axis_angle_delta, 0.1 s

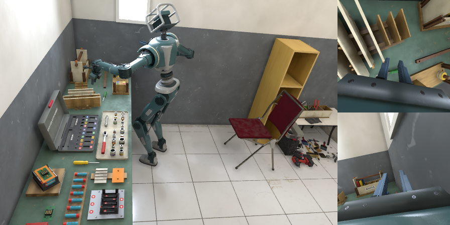R 397 -326 287, 94 29 20, 29 -96 0, 31. L 421 418 151, 36 -17 -92, 9 -97 22, 24. Base. Camera -745 1898 1143, 26 -79 -56, -92 -39 11

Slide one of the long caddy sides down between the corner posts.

right position: 0.0 0.0 0.0
left position: -0.5 5.2 -0.3; rotation: 0.13 0.56 0.82 9.8
base: 0.0 0.0 0.0
